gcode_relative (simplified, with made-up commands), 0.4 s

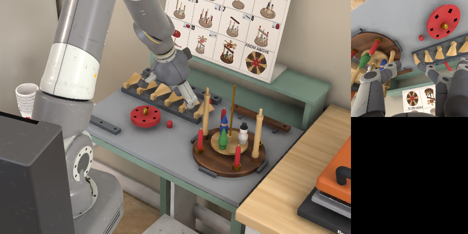R 643 -53 160, 34 -18 -92, 63 77 8, 41, tips 0 -33 176, 30 122 159, 0 31 178, -30 121 161. Camera -658 -502 1095, 76 28 -59, 35 -94 2

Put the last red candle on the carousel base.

G91 G1 X81.1 Y39.2 Z-8.5 A1.2 B1.6 C12.9 S41.6
M100 (ring) 0.0 1.0 -0.5
